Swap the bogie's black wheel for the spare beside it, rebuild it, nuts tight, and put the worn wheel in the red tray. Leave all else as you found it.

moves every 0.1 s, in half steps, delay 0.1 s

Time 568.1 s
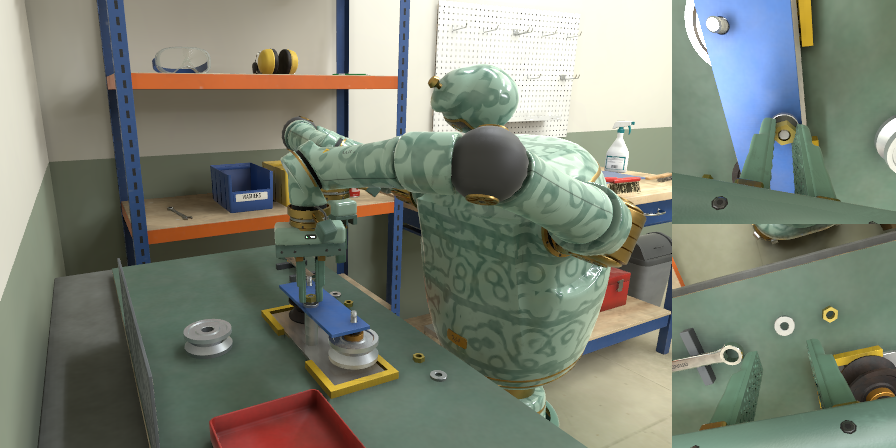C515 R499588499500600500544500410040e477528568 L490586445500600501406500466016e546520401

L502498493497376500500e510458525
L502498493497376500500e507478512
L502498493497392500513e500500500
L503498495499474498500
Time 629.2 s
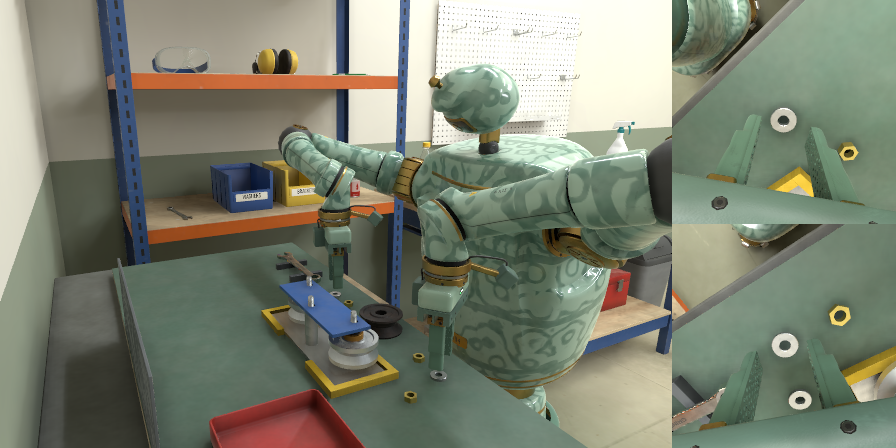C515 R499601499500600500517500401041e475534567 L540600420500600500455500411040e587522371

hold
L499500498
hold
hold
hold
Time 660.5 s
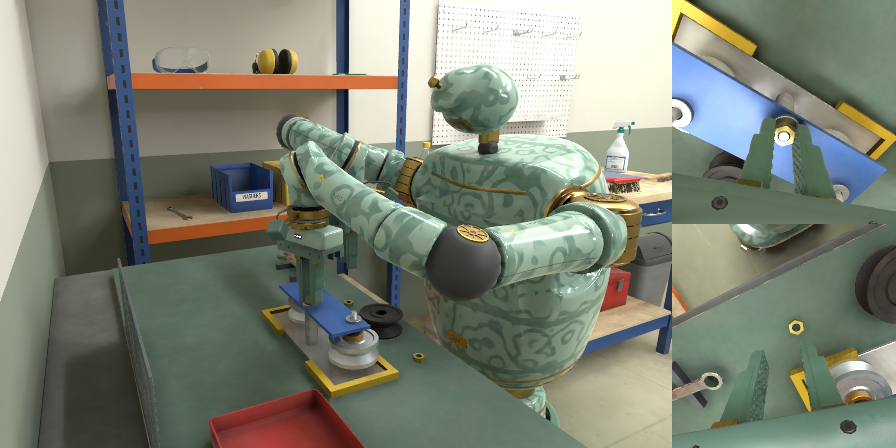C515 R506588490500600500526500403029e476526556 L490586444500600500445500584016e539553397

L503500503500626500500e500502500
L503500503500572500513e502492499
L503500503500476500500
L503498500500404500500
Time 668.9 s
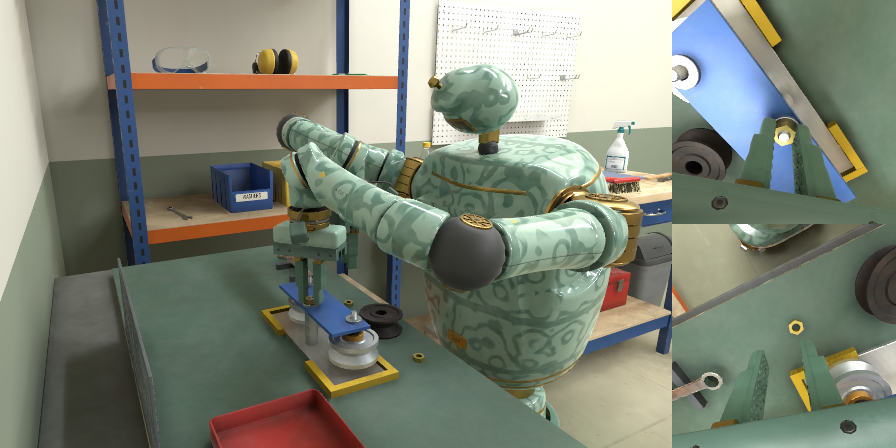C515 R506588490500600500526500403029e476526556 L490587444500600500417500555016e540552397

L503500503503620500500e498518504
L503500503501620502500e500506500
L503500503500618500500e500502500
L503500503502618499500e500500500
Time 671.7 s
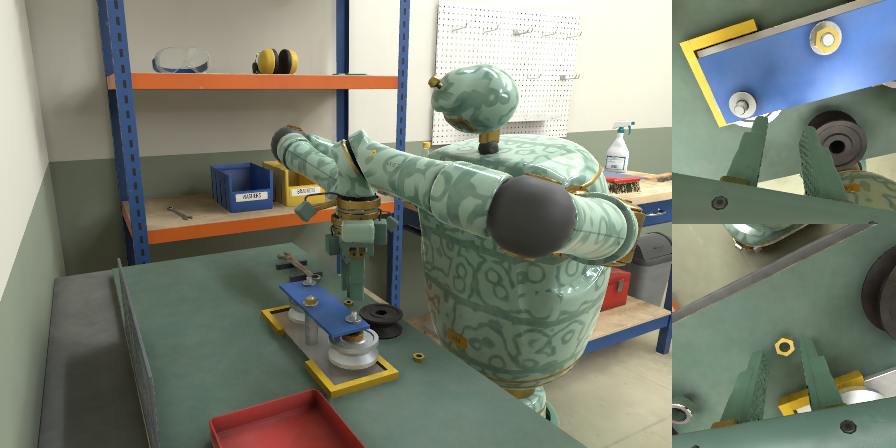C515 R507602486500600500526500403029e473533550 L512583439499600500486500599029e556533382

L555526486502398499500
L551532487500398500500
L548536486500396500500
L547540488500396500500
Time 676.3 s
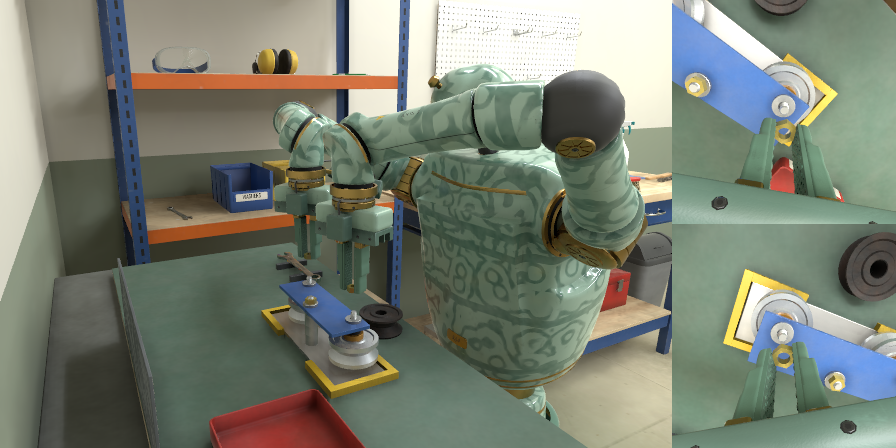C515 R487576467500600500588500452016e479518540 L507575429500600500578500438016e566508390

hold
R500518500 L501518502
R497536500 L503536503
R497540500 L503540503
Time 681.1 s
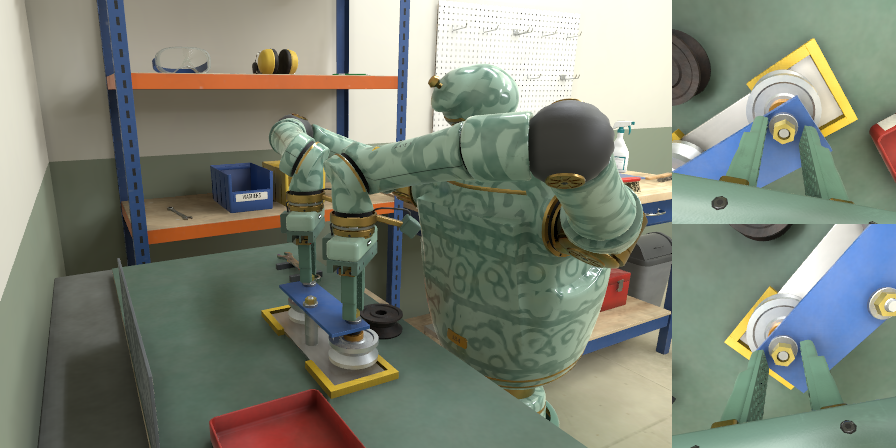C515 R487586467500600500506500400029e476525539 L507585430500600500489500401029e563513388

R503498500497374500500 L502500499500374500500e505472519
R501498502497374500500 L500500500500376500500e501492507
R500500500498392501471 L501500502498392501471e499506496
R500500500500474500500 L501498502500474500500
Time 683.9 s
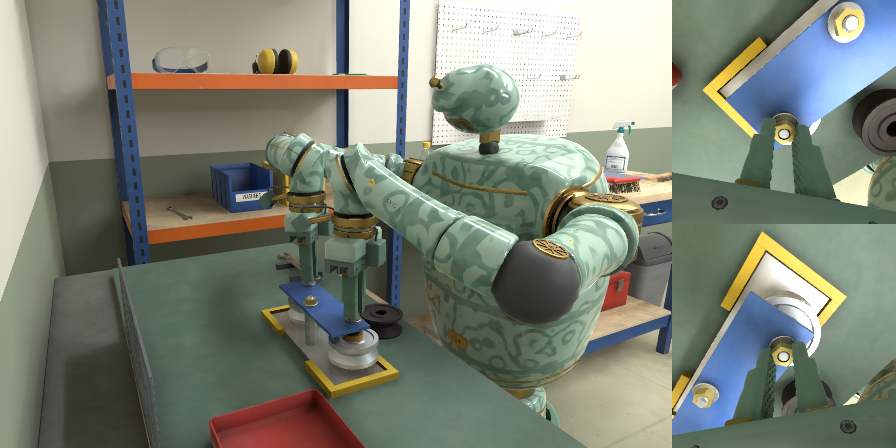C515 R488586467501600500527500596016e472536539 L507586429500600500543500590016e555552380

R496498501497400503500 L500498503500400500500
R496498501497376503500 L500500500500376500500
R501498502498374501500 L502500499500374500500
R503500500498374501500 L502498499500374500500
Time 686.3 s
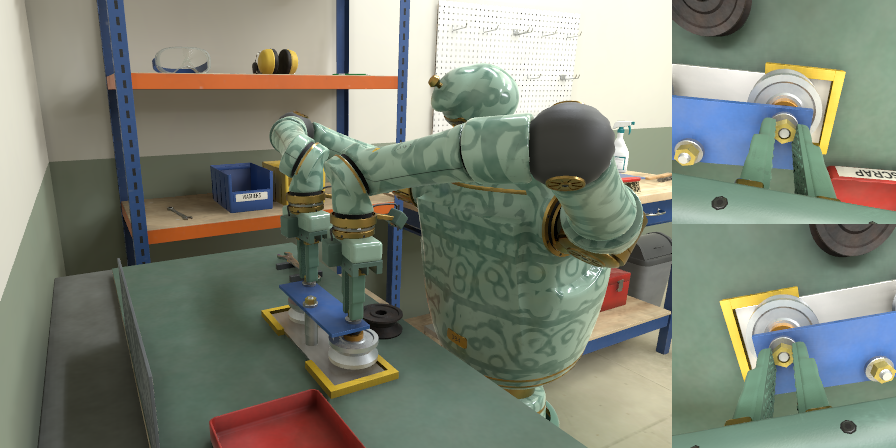C515 R487587467501600500529500404016e476525539 L507586430500600500511500401016e562518385

R500500500503626500500 L503498500500626500500
R500498500503626500500 L503498500500626500500
R500498500503626500500 L503498500500626500500
R500498500503626500500 L503498500499626498500
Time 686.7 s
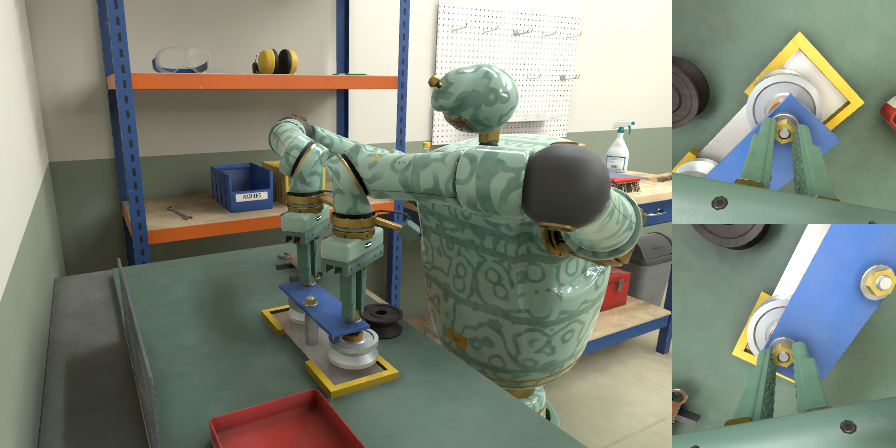C515 R487587467501600500443501418016e475526539 L507586430500600500429500429016e560529381

R500498500501626502500 L502498499499626498500
R500498500501626502500 L502498499500624500500
R499498498503626500500 L502498499500624500500e489552493
R499498498503624500500 L502500499500624500500
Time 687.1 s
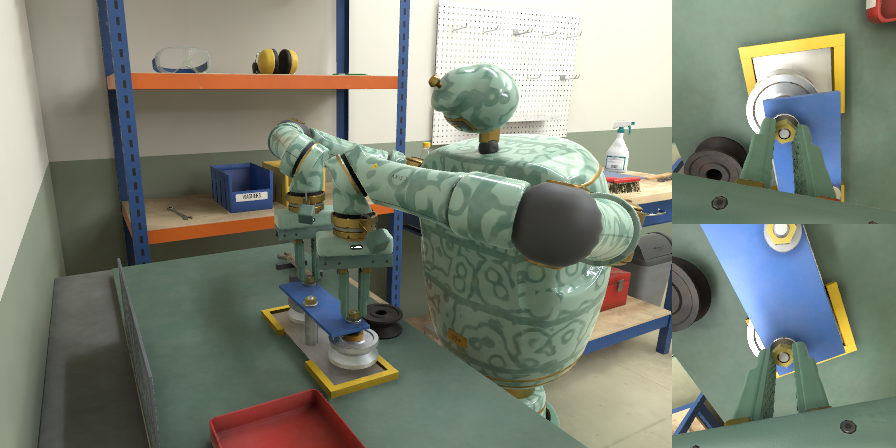C515 R487587467501600500400501494016e475529539 L507586430500600500401500511016e558539379

R499500498501624502500 L502500499500626500500
R499500498501626502500 L500500500500626500500
R497500500501626502500 L500500500500624500500e487554503
R497500500501626502500 L500500500500624500500
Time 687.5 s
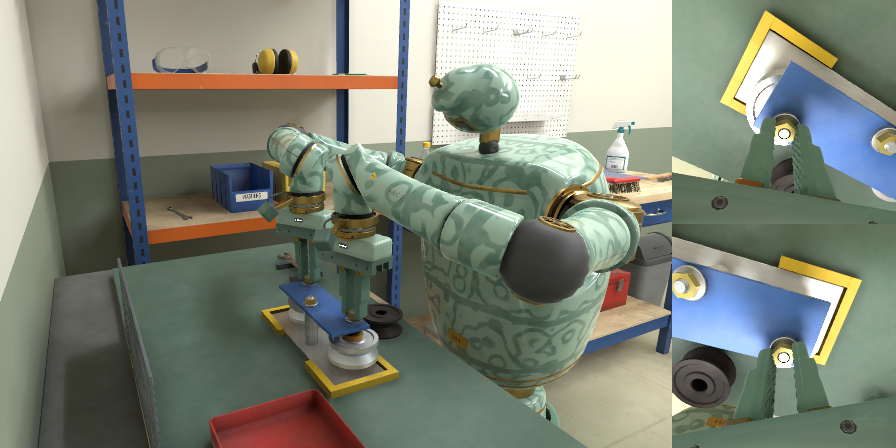C515 R487587467500600500432500574016e474532539 L507586429500600500447500585016e556549380

R497500500503626500500 L500500500502624499500e496524501
R497500500503626500500 L498500501502626499500e498506501
R497500500501610502513 L498500501500608500513e502498499
R497500500500526500500 L498500501500526500500
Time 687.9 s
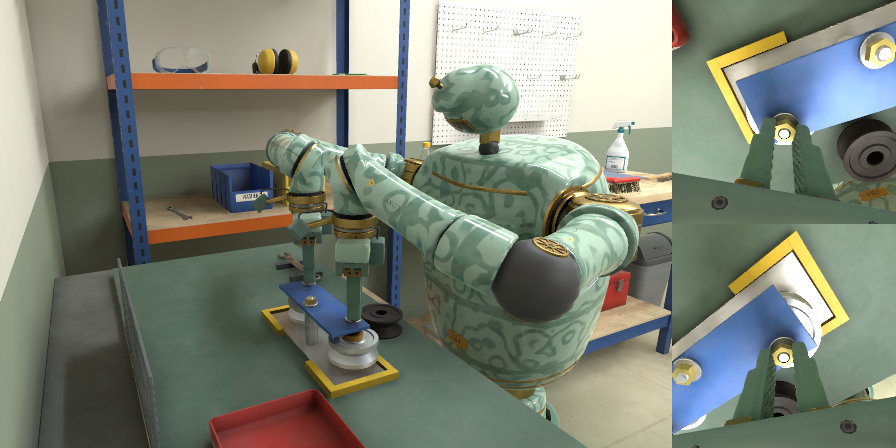C515 R487587467500600500512500599023e473535539 L507586429500600500529500596026e555552380

R498500501500434500500 L498500501500434500500
R500498500498384501500 L503498500500386500500
R503496500498376501500 L503496500501376502500
R503498500497376500500 L501498502501374502500
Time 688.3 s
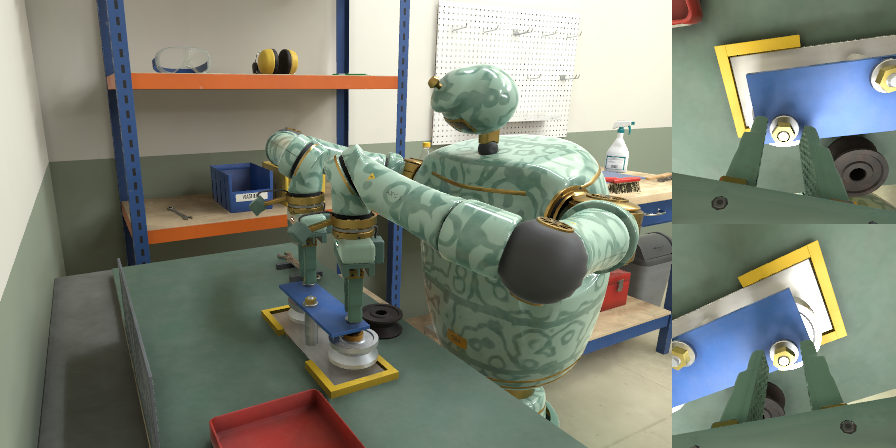C515 R487587467500600500451500587029e473532539 L507586429500600500467500594029e557544379

R501500502497374500500 L500498500500374500500
R501498502497374500500 L503498500500374500500
R500498500497374500500 L503498500498376501500
R502498499497374500500 L503498500500376500500
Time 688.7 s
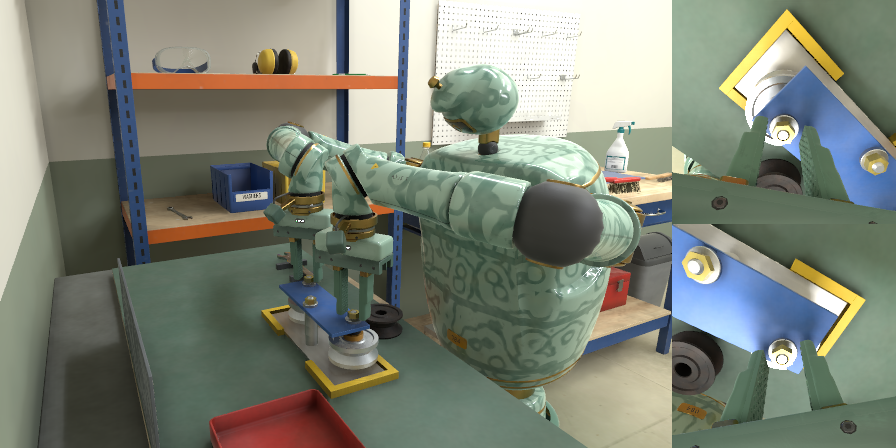C515 R487587467501600500401501516029e474529539 L507586429500600500406500533029e559533380

R500498500497374503500 L500498500500376500500
R501498502498376501500 L500498500500374500500
R501500502497376500500 L501498502500376500500
R503500500497374500500 L500498500500376500500
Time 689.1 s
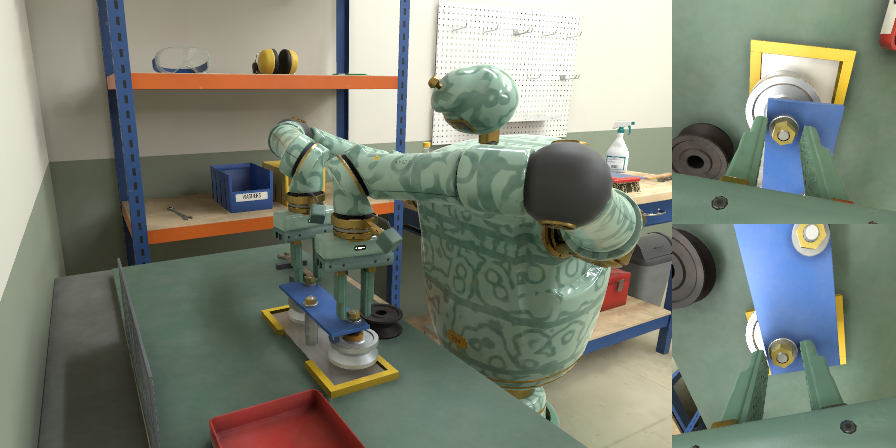C515 R487587467500600500426500433029e475527539 L507586429500600500415500447029e562523383

R503498500497374500500 L500498500500376500500
R500498500498374501500 L501498502500374500500
R500498500498376501500 L503498500498374501500
R501498502498376501500 L502498499498376501500
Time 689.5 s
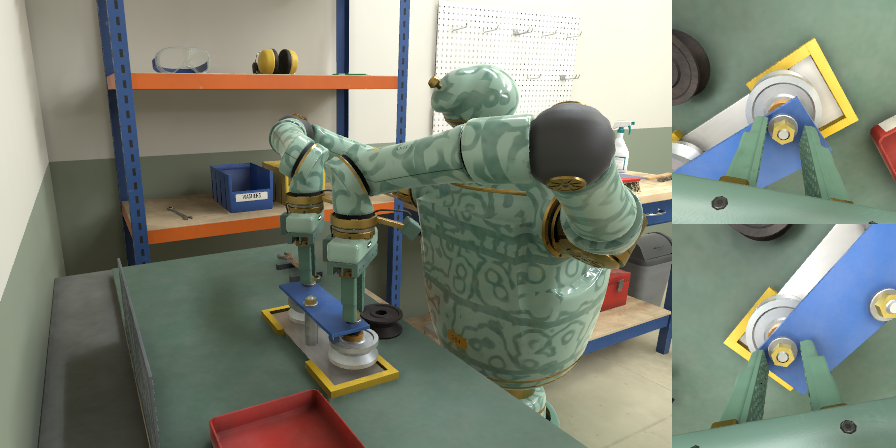C515 R487587467500600500506500400029e476525539 L507586429500600500489500401029e563513388

R503498500497374500500 L500498500500376500500e505472519
R502500499497374500500 L501498502501376502500e501490507
R500500500498384501500 L501500502500384500500e501496502
R501500502498424501500 L502500499500424500500
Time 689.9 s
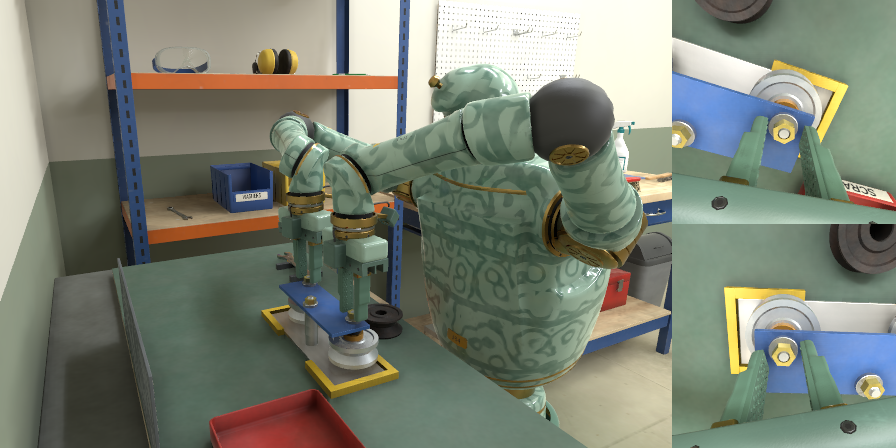C515 R487587467500600500581500441029e477524539 L507586429500600500569500428029e564509391

hold
R500498500
hold
R502498499500508500471 L501498502500508500471
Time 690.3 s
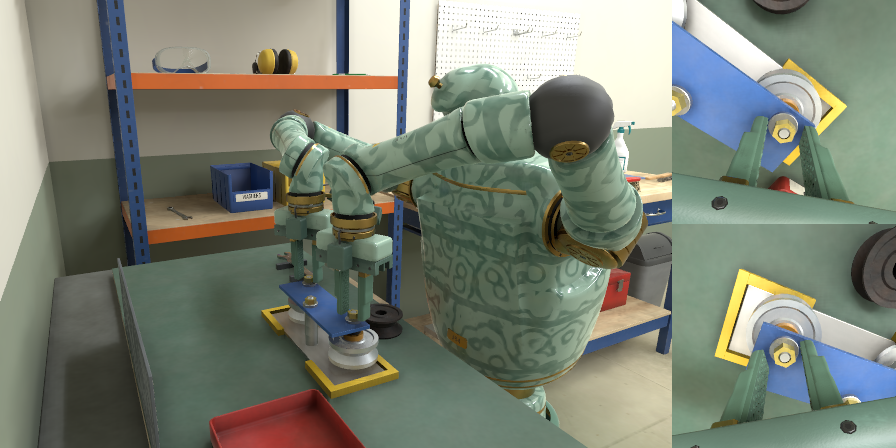C515 R487587467500600500588500452029e477523539 L507586429500600500578500438029e564509391

R501498502502550499500 L501498502500550500500
R501500502503596500500 L501500502500596500500
R500500500503620500500 L501500502500620500500
R503500500503624500500 L501500502500624500500
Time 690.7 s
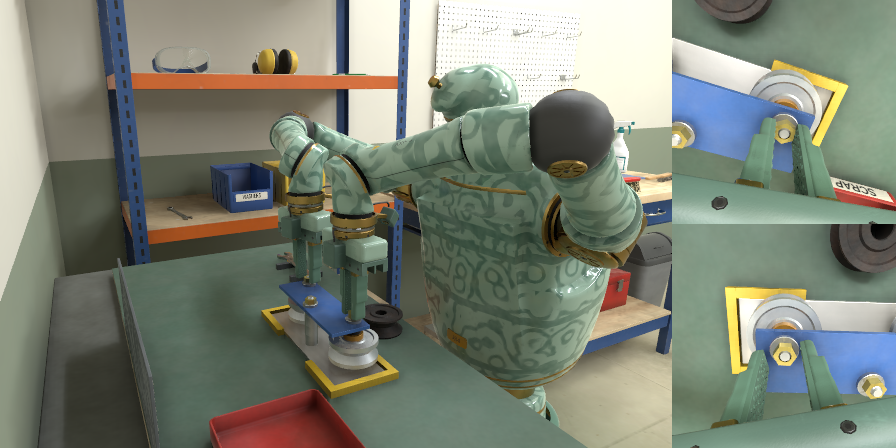C515 R487587467500600500549500413019e476524539 L507586430500600500533500406016e563515387

R501498502502624499500 L503500500502626499500
R501498502502626499500 L503500500502626499500
R503498500503626500500 L503500500500626500500
R502498499503626500500 L503500500500624500500
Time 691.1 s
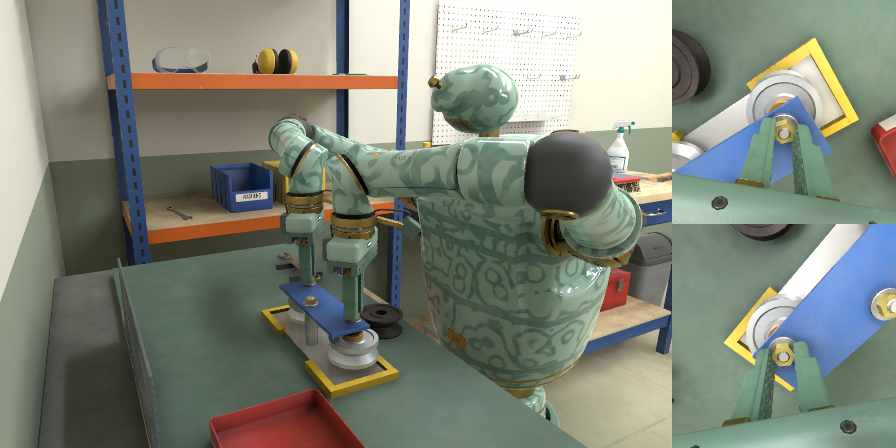C515 R487587467500600500462500407019e476526539 L507586430500600500446500416016e561526382

R502498499503624500500 L503500500500624500500
R502498499500624500500 L503500500500626500500
R502498499500626500500 L500500500502626499500
R500498497502626499500 L500500500502624499500
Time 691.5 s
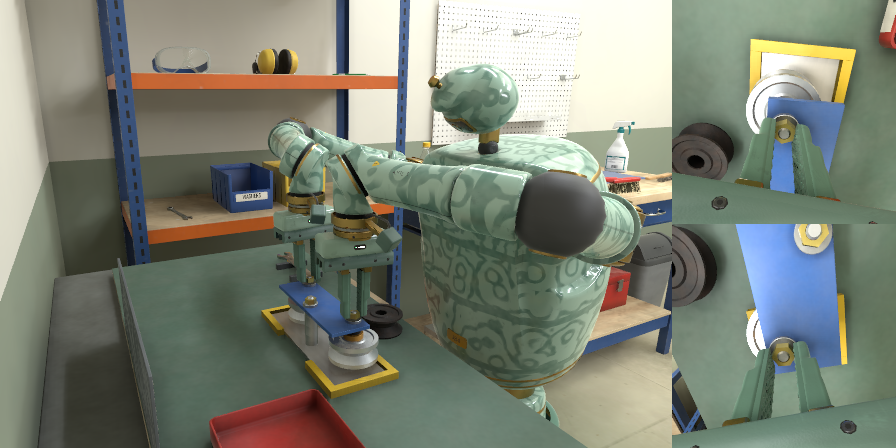C515 R487587467500600500404500471019e475528539 L507586430500600500401500489016e559536380

R500498497503626500500 L500500500500624500500
R499498498503626500500 L500500500500624500500
R497498497501624502500 L500500500500626500500e487554500
R497498497501626502500 L500500500501626502500
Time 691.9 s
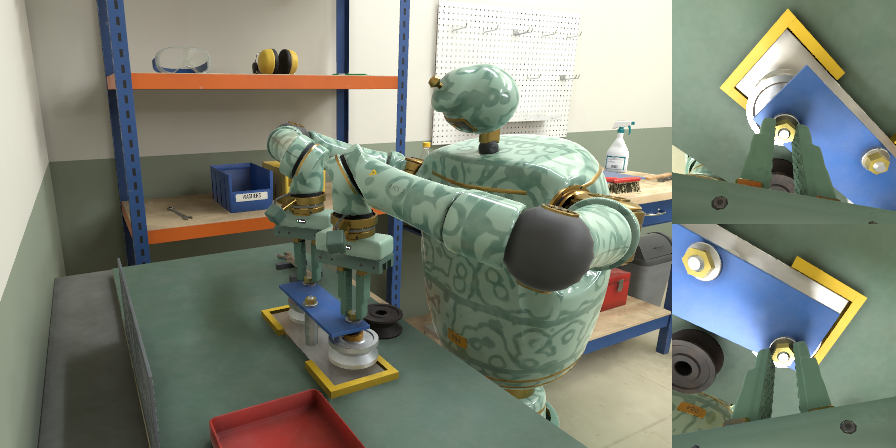C515 R487587467501600501418500557019e474531539 L507586429500600500429501571016e556545379

R496498498501626502500 L500500500501624502500
R497498500501626502500 L500500500501624502500e494534502
R501500502500626500500 L500500500500624500500e497516503
R500500500500608500513 L498500501500608500513e500502500
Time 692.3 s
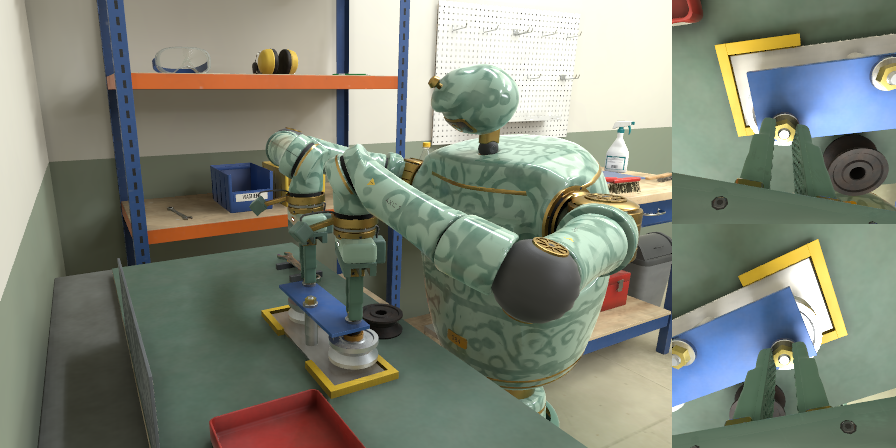C515 R487587467500600500494500600017e473534539 L507586429500600500511500599016e555552380

R500500500500526500500 L498500501500526500500
R500500500500434500500 L501500502500436500500
R501498502500384500500 L503498500500384500500
R504498502498376501500 L503498500500374500500
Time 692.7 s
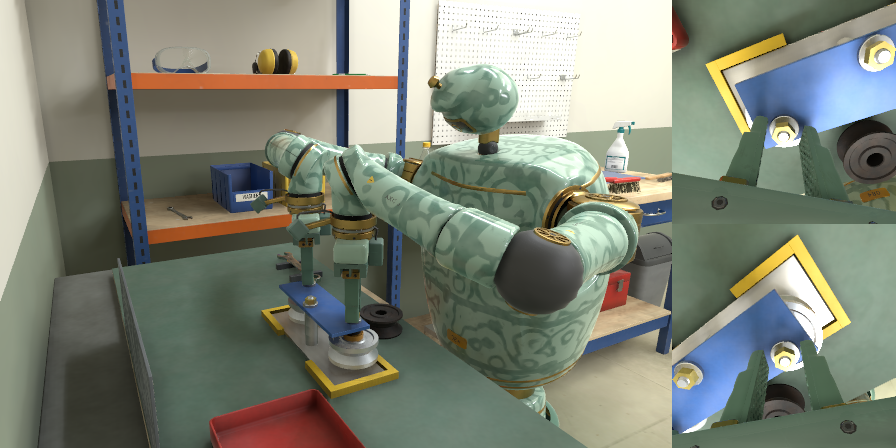C515 R487587467500600500471500596030e473533539 L507586429500600500489500599029e556546379

R503498500497376500500 L501498502500374500500
R500498500497374500500 L500500500498376501500
R500498500497374500500 L500498500498376501500
R501498502498374501500 L501498502500374500500
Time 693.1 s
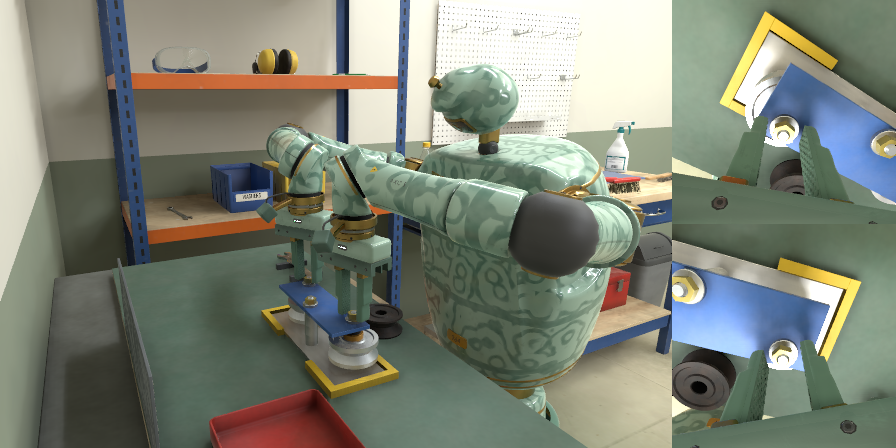C515 R487587467500600500407500538030e474530539 L507586429500600500415500553029e559536380

R503498500498374501500 L501498502500374500500
R500500500497374500500 L502498499500376500500
R500500500497376500500 L502498499498376501500
R501500502497376500500 L501498502498376501500
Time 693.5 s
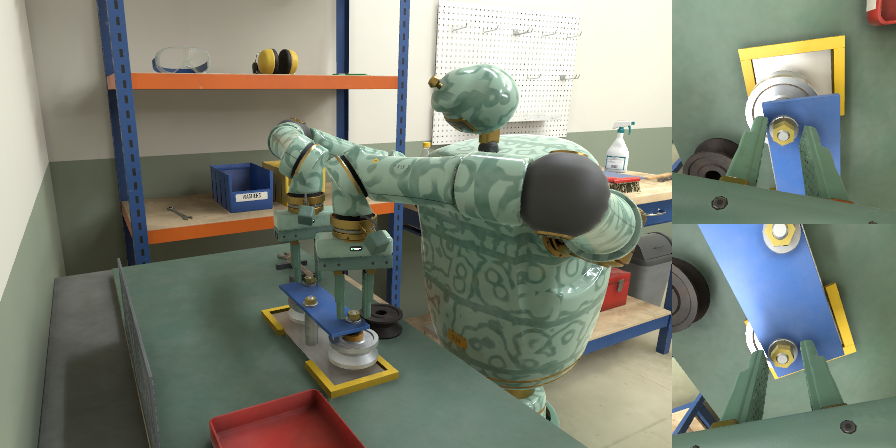C515 R487587467500600500413500451030e475528539 L507586429500600500406500467029e561526382

R503498500498374501500 L501498502500376500500
R503498500498374501500 L501498502501376502500
R502498499497376500500 L502498499500374500500
R501498502497376500500 L502498499500374500500
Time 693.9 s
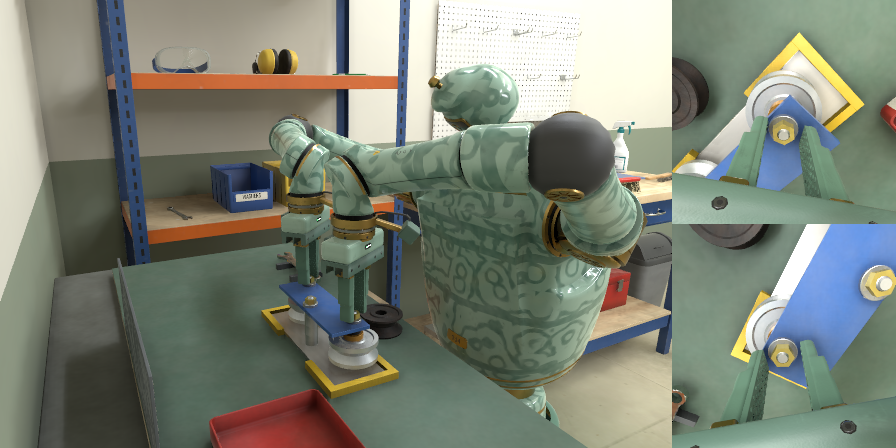C515 R487587467500600500484500401030e476526539 L507586429500600500467500406029e563516386

R501498502497374500500 L500498500498376501500
R500498500498374501500 L501498502498376501500e505470522
R500500500498374501500 L501498502500376500500e502488509
R502500499498392501470 L500500500501392502471e497506497
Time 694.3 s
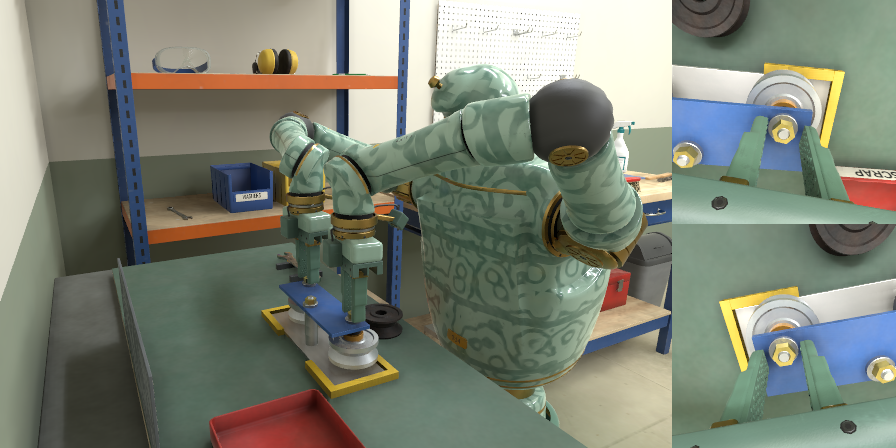C515 R487587467500600500567500426030e476524539 L507586430500600500553500415029e564510391

R503498500500474500500 L500500500500474500500
R501498502500566500500 L503500500500566500500
R501498502502616499500 L501498502500616500500
R501498502502624499500 L501498502500624500500
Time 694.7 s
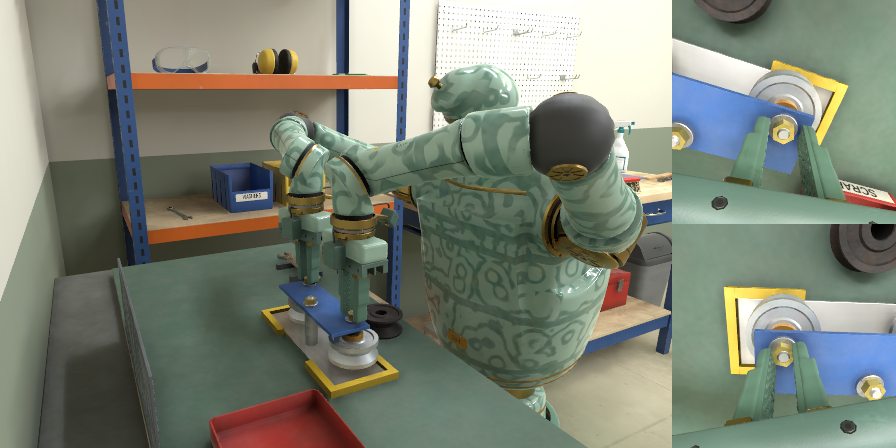C515 R487587467500600500549500413016e476524539 L507586430500600500533500406018e563516386

R501498502503626500500 L503498500500624500500
R501498502503626500500 L503500500500624500500
R503498500502626499500 L503500500500626500500
R502498499502624499500 L501500502502626499500
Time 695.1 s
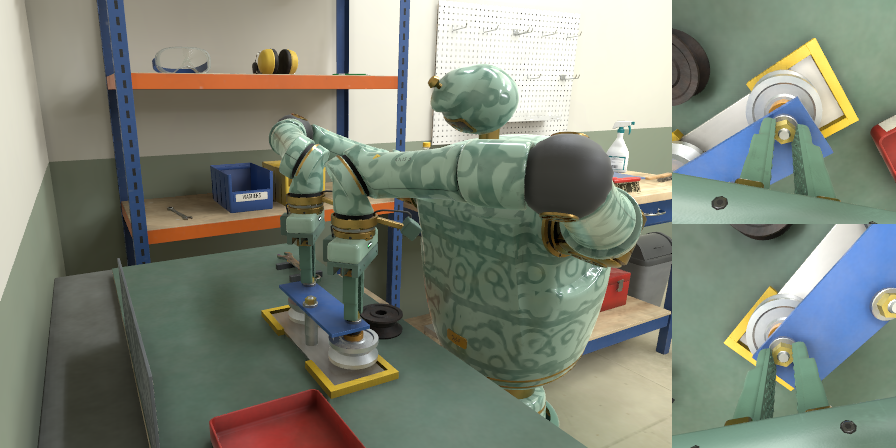C515 R487587467500600500462500407016e476526539 L507586430499600500447500415016e561526382

R502498499502624499500 L501500502500626497500
R502498499503626500500 L501500502500624500500
R502498499503626500500 L501500502500624500500
R500498497502626499500 L500500500502624499500
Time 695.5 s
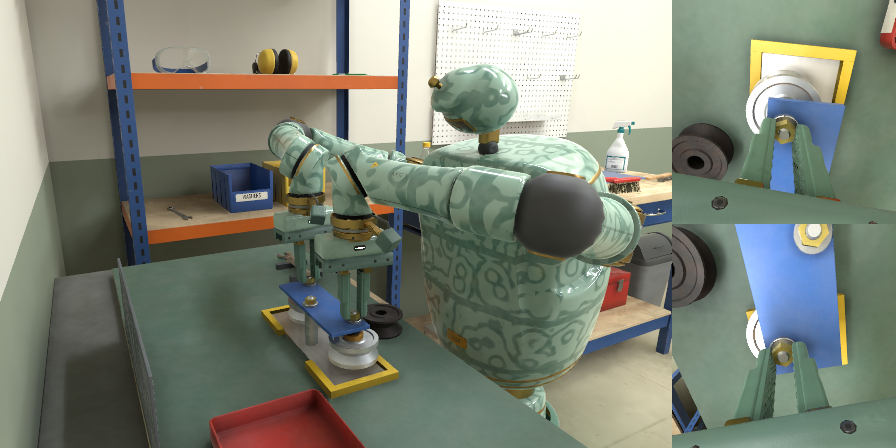C515 R487587467500600501404500472016e475528539 L507586430500600500401500489016e559536380

R500498497500626500500 L500500500502626499500
R499498498501624502500 L500500500501626502500
R499498498501624502500 L501500502501624502500e490556498
R497498497501626502500 L501500502500624500500
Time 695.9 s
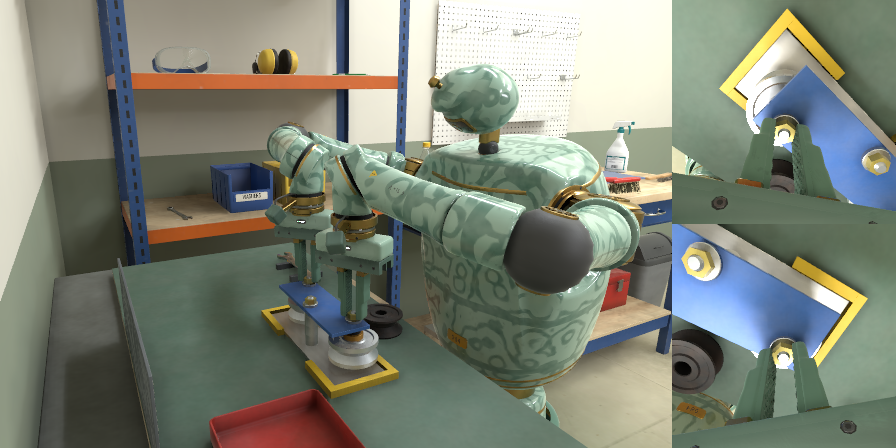C515 R487587467501600500418500557016e474531539 L507586429500600500429500571016e556546379

R496498498501626502500 L501500502500626500500
R496498498501626502500 L501500502502626499500e494528505
R496498498501626502500 L501500502502624499500e497514503
R496500501501618502500 L501500502502616499500e498506501
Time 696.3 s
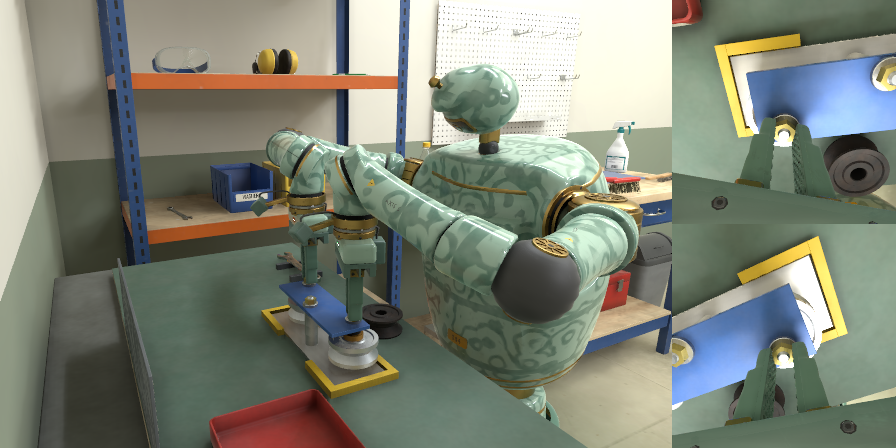C515 R488587467501600500493500600016e473534539 L507586429500600500511500599016e555553380

R496498501501576502500 L501500502500576500500
R496498501500530500500 L501500502500530500500
hold
hold
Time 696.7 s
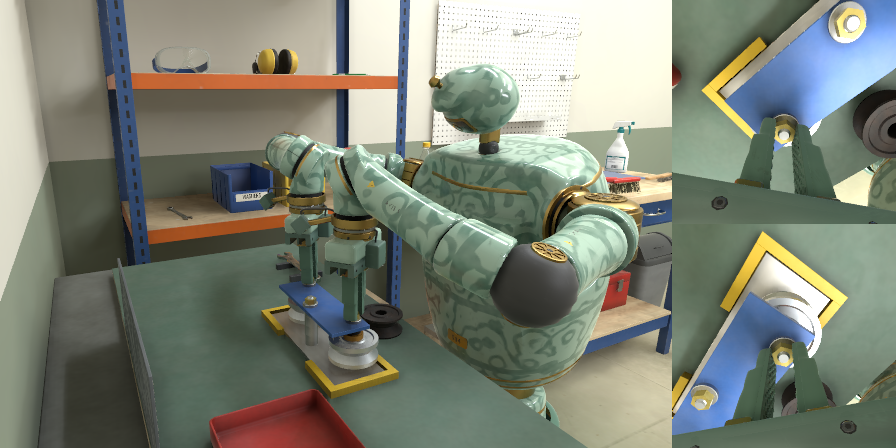C515 R488587467501600500527500596016e473536539 L507586429500600500543500590016e555553380

R496498501500450503513 L501500502500450500513
R496498501498400501500 L501500502500400500500
R498498501498376501500 L500498500500376500500
R501500502497374503500 L500498500500374500500
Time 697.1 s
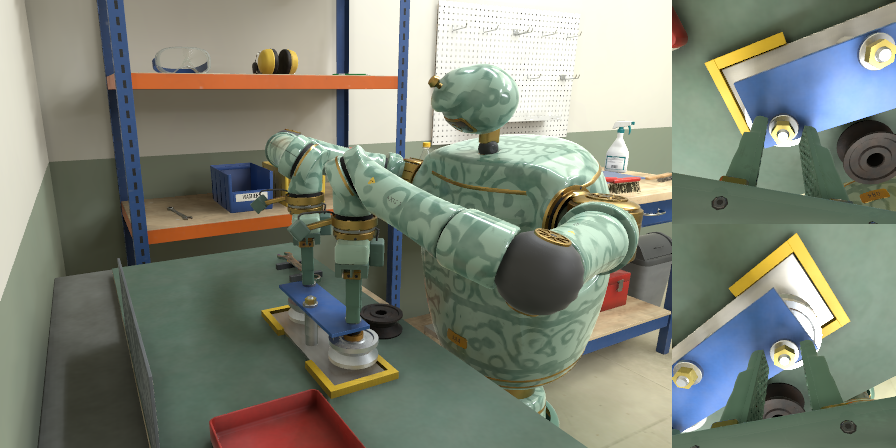C515 R487587467501600500472500596029e473533539 L507586430500600500489500599029e556547379

R503500500497374503500 L500498500500376500500
R500498500497374500500 L500498500498376501500
R500498500497376500500 L500498500498376501500
R501498502498376501500 L503498500500374500500
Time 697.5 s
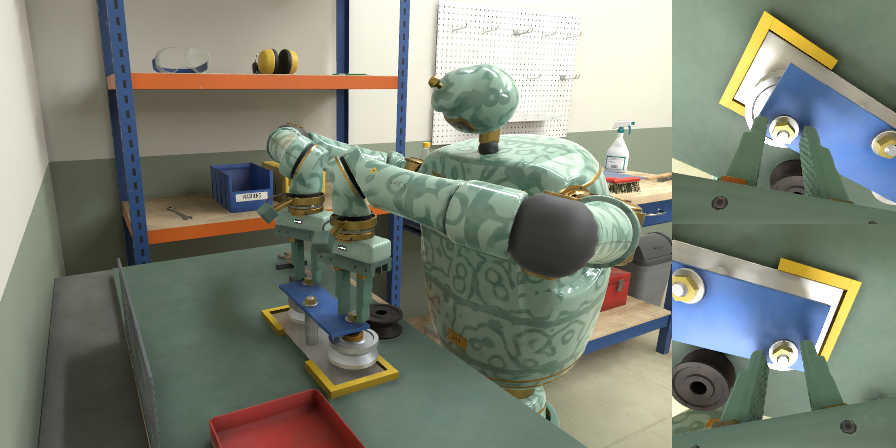C515 R487587467500600500407500538029e474530539 L507586429500600500415500553029e558536380

R503500500498374501500 L503498500501374502500
R503498500498374501500 L502498499498376501500
R500498500497374500500 L500498500500376500500
R501500502497376500500 L500498503500376500500
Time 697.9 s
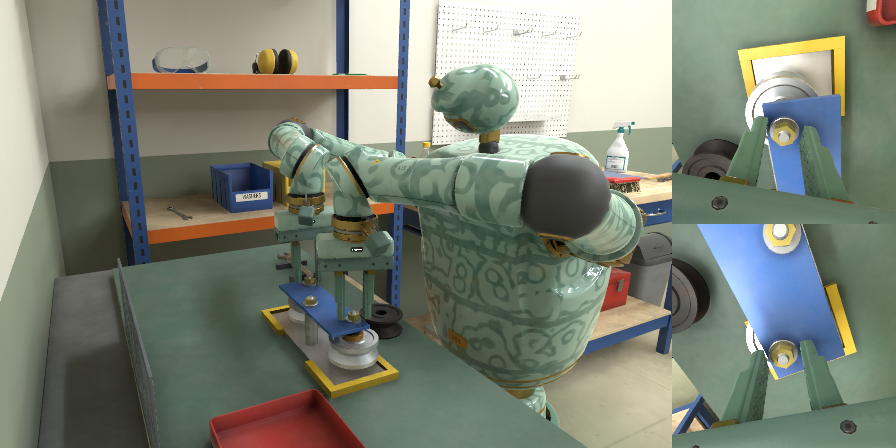C515 R487587467500600500413500451029e475527539 L507586429500600500406500467029e561526382

R500500500497376500500 L501498502500376500500
R502498499498374501500 L502498499500374500500
R501498502498374501500 L502498499500374500500
R501498502498374501500 L500498500498376501500
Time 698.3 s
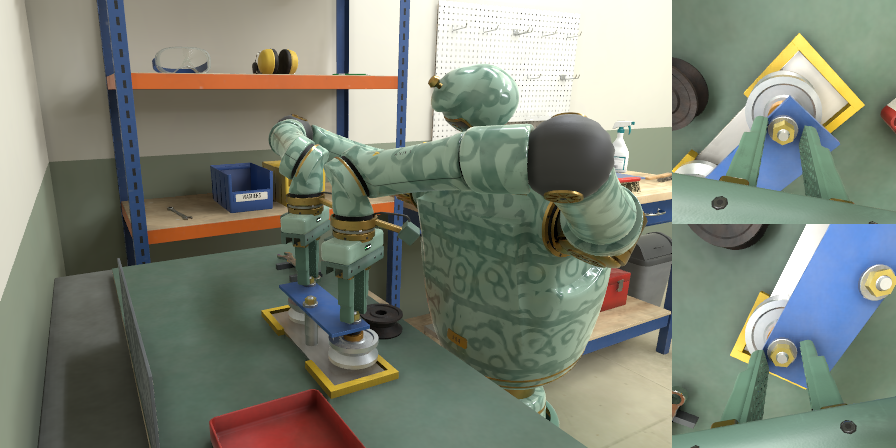C515 R487587467500600500484500401029e476525539 L507586429500600500467500405029e563516386

R501498502497376500500 L501498502498376501500
R502498499497376500500 L501498502500376500500e506468521
R500500500498374501500 L502498499501376502500e504488507
R502500499498390501471 L502500499501392502471e500504497
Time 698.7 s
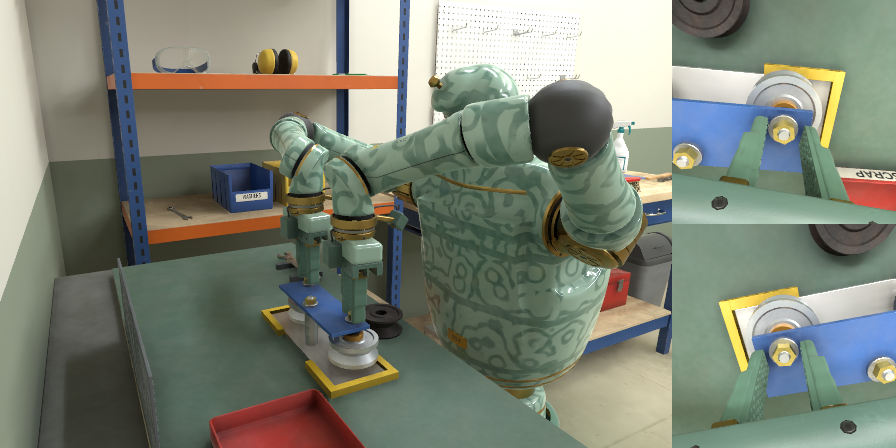C515 R487587467500600500567500426029e476524539 L507586429500600500553500415029e564510391

R503500500500474500500 L501500502500474500500e496524483
R501498502502566499500 L501498502500566500500
R501498502503616500500 L503498500500616500500
R501498502503626500500 L503498500500626500500
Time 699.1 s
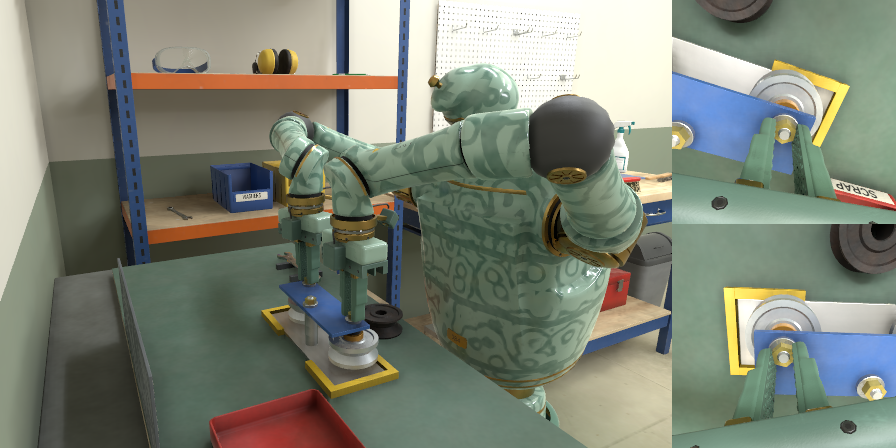C515 R487587467500600500549500413017e476524539 L507586429500600500534500406016e563517386

R501498502503626500500 L503498500500626500500
R501498502502624499500 L503498500500626500500
R501498502503624500500 L503498500500626500500
R502498499503626500500 L503498500499626498500
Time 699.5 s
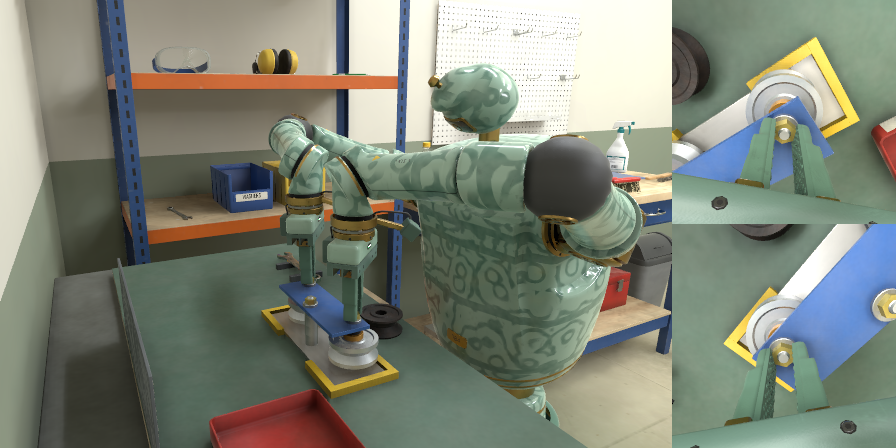C515 R487587467501600500463500407016e476526539 L507586430499600500447500415016e561527382

R502498499503626500500 L503498500499626498500
R502498499501624502500 L503498500500626500500
R502498499501624502500 L502498499502626499500
R500498497500626500500 L502498499502626499500
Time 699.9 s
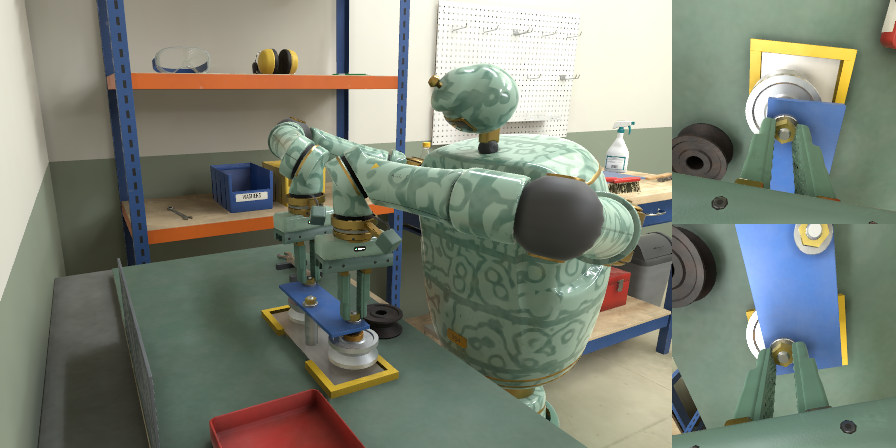C515 R487587467500600500404500471016e475528539 L507586430500600500401500489016e559537380

R499498498500626500500 L502500499500624500500
R499498498502626499500 L500500500500624500500
R499498498503626500500 L500500500500624500500e487554500
R499498498503626500500 L500500500501626502500
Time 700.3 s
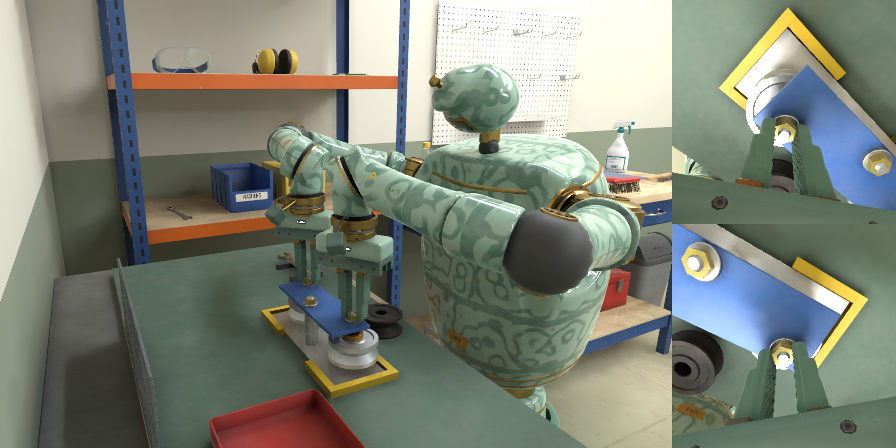C515 R487587467501600500418500557016e474531539 L507586430501600500429501570016e556546379

R496498498501626502500 L500500500501626502500
R496498498501626502500 L500500500501624502500e495528504
R496498498501626502500 L498500501500626500500e497512503
R497498500501618502500 L498500501500618500500e498506501
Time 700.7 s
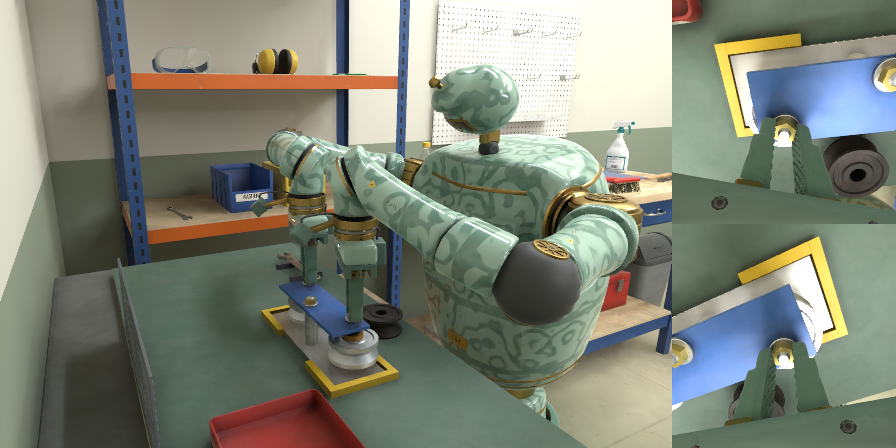C515 R487587467500600500493500600018e473534539 L507586429500600500510500599017e555553380

R498498501500578500500 L501500502500578500500
R500500500500532500500 L503500500500532500500
hold
hold
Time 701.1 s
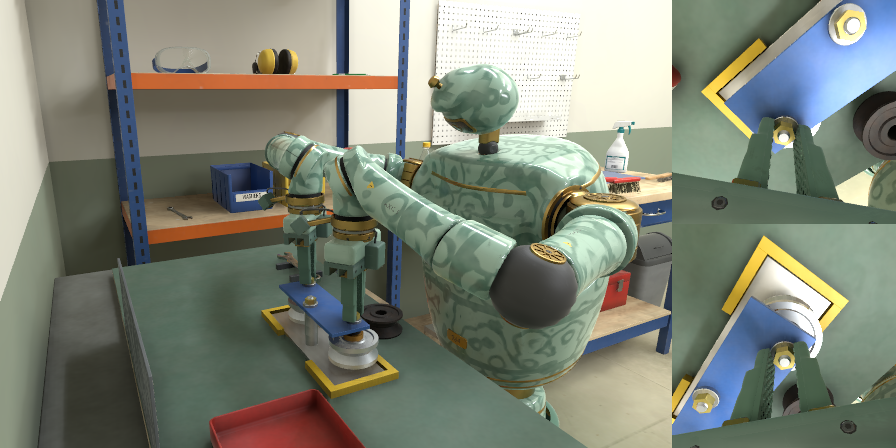C515 R487587467500600500527500596019e473535539 L507587429500600500543501590019e555554380

R503500500500500500510 L501500502502500499510
hold
L501498502500500500500
R500498500
